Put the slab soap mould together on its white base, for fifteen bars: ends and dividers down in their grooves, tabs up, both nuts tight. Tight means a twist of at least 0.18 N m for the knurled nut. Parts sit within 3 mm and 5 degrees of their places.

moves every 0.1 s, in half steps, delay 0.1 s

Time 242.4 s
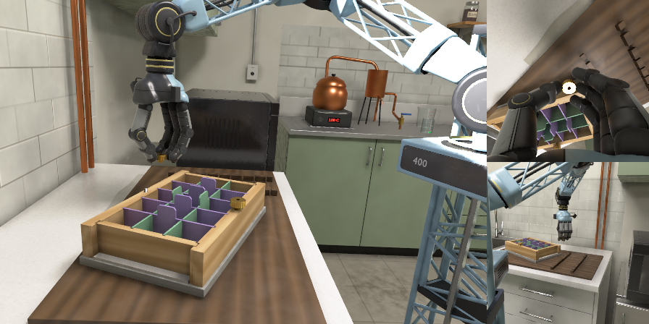C515 R457548441499600500562500578022t500478676i530515676m500524679r470516676e550441499

R505500441500424500500e476534500
R504500439500424500500e474534498
R503500442499426498500
R503498442499426498500
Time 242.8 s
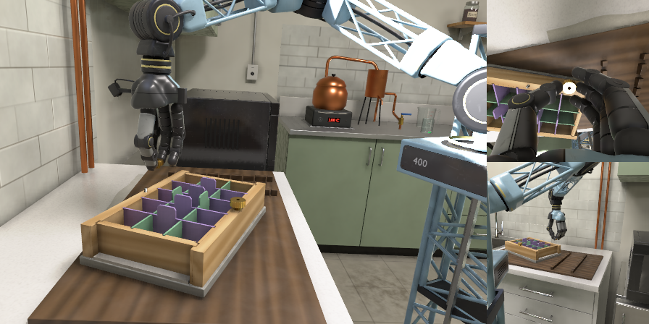C515 R458548430499600500513500599022t500479676i530515677m500524679r470516676e545448499

R505500441498424501500
R505498441498424501500
R504500443500426500500
R502500447500432500500t500505498
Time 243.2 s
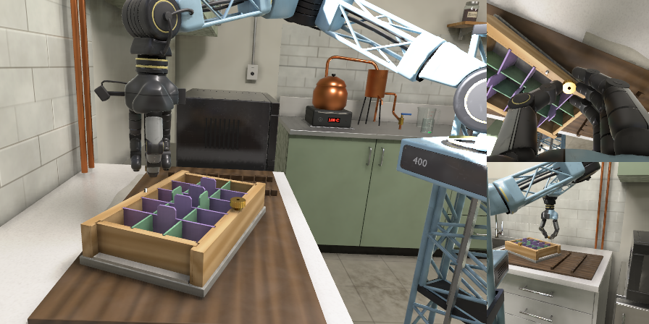C515 R458548418500600499461500592022t500479676i530515677m500524679r470516676e540453496

R502500454500442500500
R503498466498456501500
R502500474500468500500t500506498
R501500487500482500500t500507498
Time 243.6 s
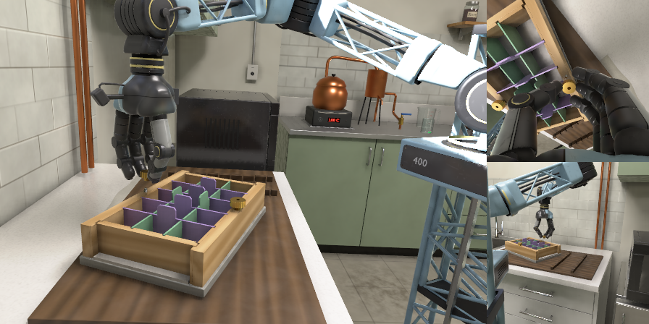C515 R459548408500600499427500569022t500478676i530515676m500524679r470516676e536457493

hold
hold
hold
hold
R500508500
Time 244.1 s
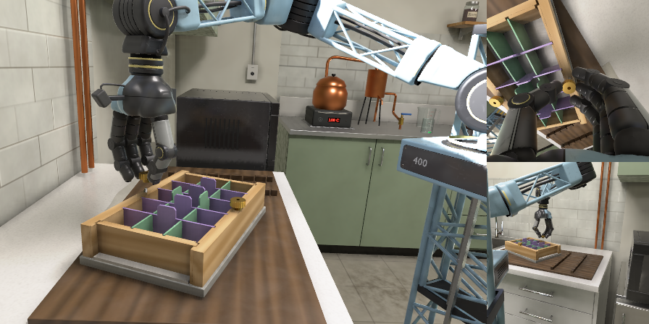C515 R459548407500600499422500563022t500478676i530515677m500524679r470516676e535458492

R500514500503502501500
R500516500
R499512498
R500508500
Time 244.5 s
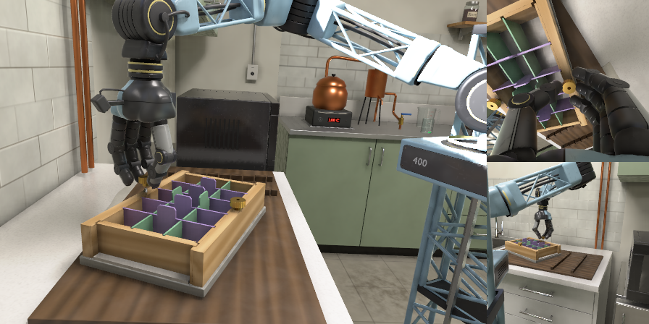C515 R459550407500600500423500563022t500478676i530515677m500524679r470516676e534459492

R500508500
R500506500
R500506500
R500504500
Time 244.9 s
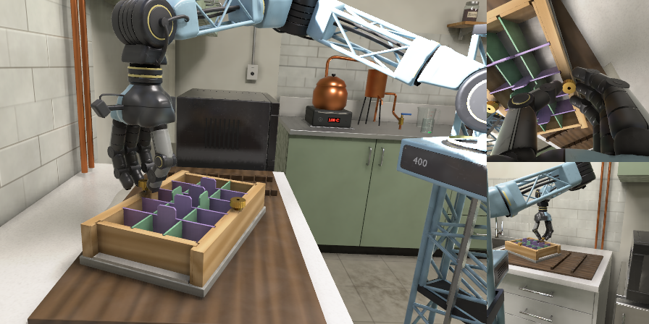C515 R459552407500600500423500563022t500478676i530515676m500524679r470516676e534460491

hold
hold
R500502500500536500500t500506498
R500502500500572500500
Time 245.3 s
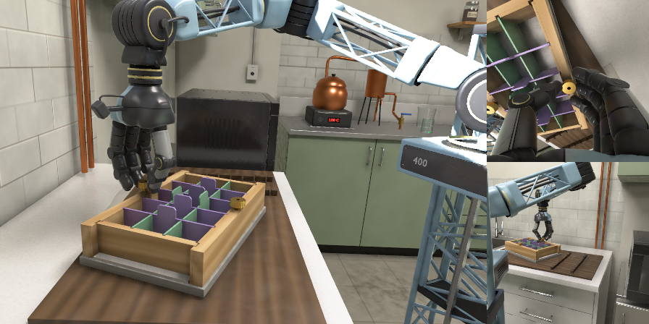C515 R459552407500600500423499564022t500478676i530515676m500524679r470516676e534460491

R500500500500590500500
R500502500500592500500m500490497
R500502500500592500500
R500500500500594500500
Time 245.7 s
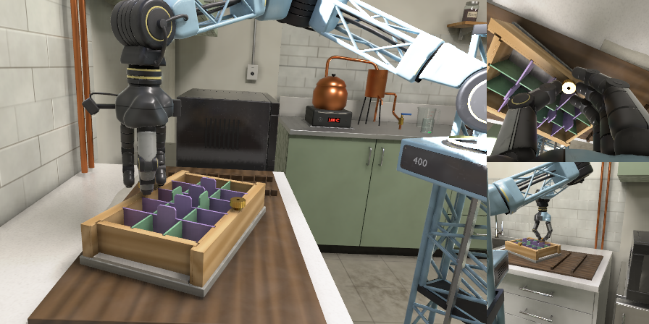C515 R458552406500600501475499597022t500478676i530515676m500523679r470516676e535454488

R500502500500592500500
R500502500498594501500
R498500501498594501500t500507498m500489497
R499500503500596500500
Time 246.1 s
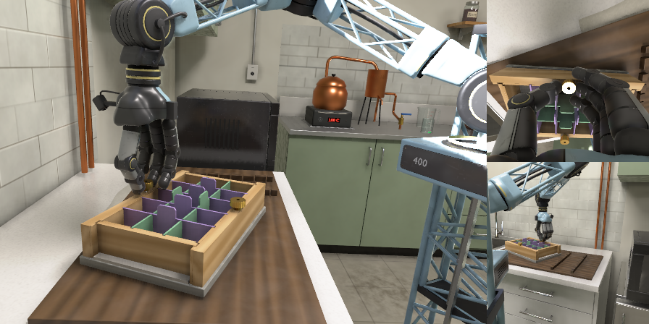C515 R458552406500600500539500592022t500478676i530515676m500523679r470516676e536448483

R500502500500596500500t500508498e507472475
R500500500501596502500
R501502502501596502500
R501502502500596500500
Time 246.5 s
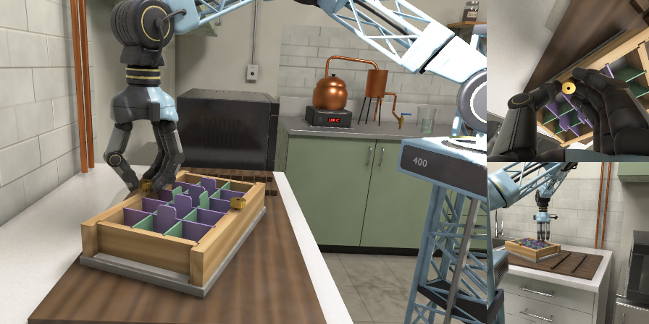C515 R458552407500600501588500548022t500477676i530515677m500523679r470516676e538441478

R499502503498596501500t500507497m500491497
R499500503498596501500
R501502502500598500500t500506498
R501502502500598500500t500507498m500490497
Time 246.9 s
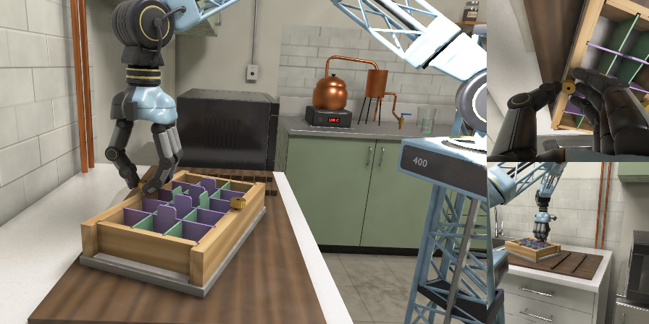C515 R458552407500600500598500483022t500478676i530515676m500523678r470516676e540435472

R501500502500600500500t500509497i500499500m500489497r500499500
R501500502501600502500
R501500502501600502500
R501500502500600500500
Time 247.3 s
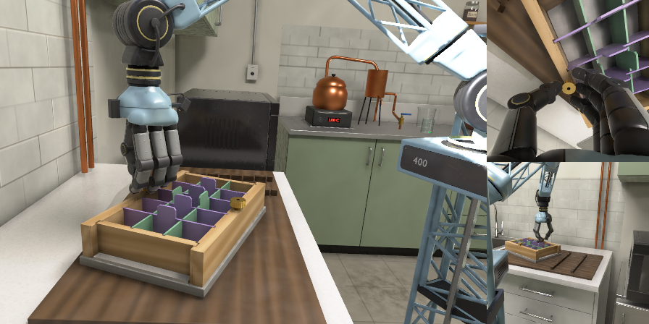C515 R458552407500600501564501423022t500478676i530515676m500523678r470515676e542429464

R502500503500600500500
R501502502500600500500t500507498m500490497
R503500501501600502500i500501500r500501500
R503500501501600502500t500506498
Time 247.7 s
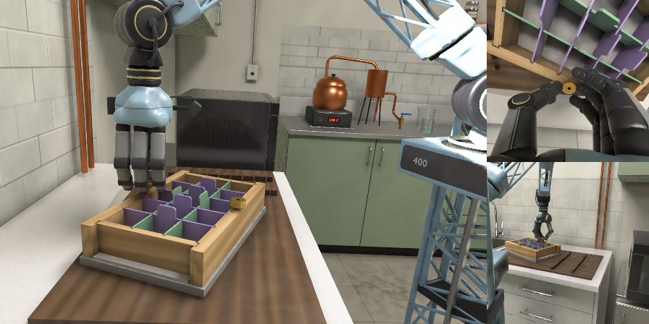C515 R458552407500600500499500400022t500478676i530515676m500524679r470515676e544424456

R503500501500600500500m500490497
R503502501500600500500
R503500501500600500500
R503500501501582502500m500488496
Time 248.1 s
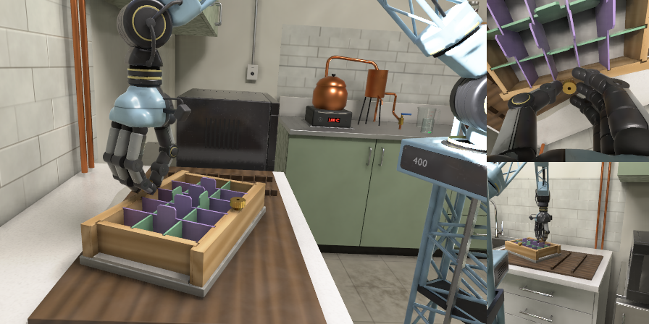C515 R458552407500600500435500424022t500479676i530515677m500524679r470516676e547420447

R501500502501546502500
Rt500507498i500499500
R501500502r500499500
hold
